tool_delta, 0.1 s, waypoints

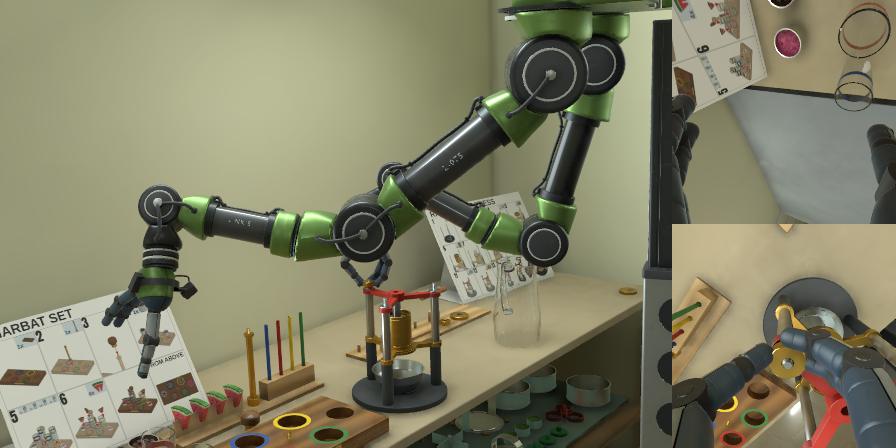R 45 500 1831, 2 100 1, 100 -2 4, 12, tips 0 -16 144, 12 6 146, -12 20 146. L -378 469 1381, -48 87 8, 51 35 -79, 126, tips 0 75 145, 12 -74 147, -12 -74 147. Base. Camera 744, -1 20 98, 100 5 0

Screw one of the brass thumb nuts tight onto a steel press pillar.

R500500500502499500488t500522489i500485493m500475490 L500501500 B500500500
